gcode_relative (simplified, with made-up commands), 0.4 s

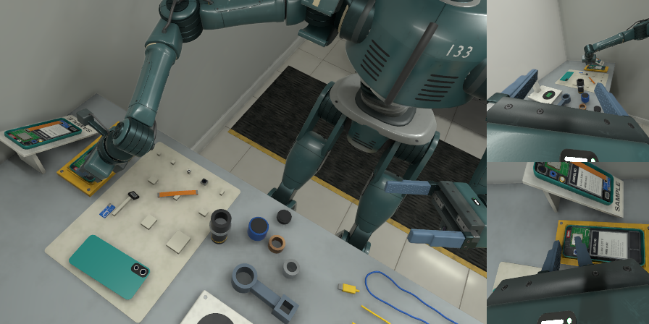R 549 -509 53, 19 -63 -75, -96 -29 0, 27. L 402 103 277, 49 -87 -7, -83 -44 -36, 110. Base. Camera 808 -13 773, -54 -24 -81, -53 84 11

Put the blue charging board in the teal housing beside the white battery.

T1 G91 G1 X11.5 Y21.1 Z2.7 A-0.5 B-0.1 C15.9 S27.0
